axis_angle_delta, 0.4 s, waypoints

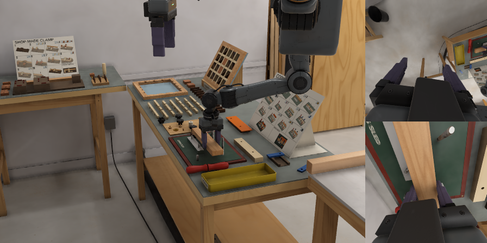R 361 -203 61, 0 1 -100, -87 -50 0, 49. L 371 466 632, 0 0 -100, 0 -100 0, 94. Base. Camera 62 1597 883, 21 -91 -36, -98 -22 -2

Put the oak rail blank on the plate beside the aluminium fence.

right position: -0.2 0.0 -2.7; rotation: -0.84 0.09 -0.53 0.7; gripper: 4.0
left position: 0.0 0.0 0.0
